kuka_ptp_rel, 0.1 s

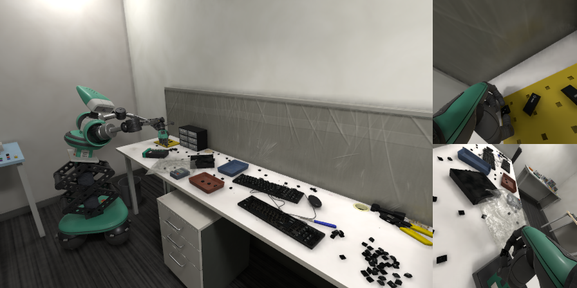R joints 133 51 -117 96 82 -111 142, 551 -347 88, 1 1 -100, -24 -97 -1, 4, tips 18 34 106, 18 60 107, 7 45 65, -10 43 57, -22 41 52. L joints 117 15 -116 66 68 -61 82, 732 80 5, 2 -1 -100, -95 -33 -2, 9, tips 18 -29 106, 18 -64 108, 6 -43 74, -10 -40 66, -21 -39 60. Torso joints 108. Base. Camera -151 -1979 702, 56 76 -33, 80 -60 -1

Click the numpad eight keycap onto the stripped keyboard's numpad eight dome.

R: GRIP(0.0)
L: PTP_REL {A1 -0.03, A2 0.00, A3 -0.02, A4 0.07, A5 -0.07, A6 0.01, A7 0.11}
L: GRIP(9.7)
L: SET_index({index_x -0.9, index_y -1.0, index_z 0.3})
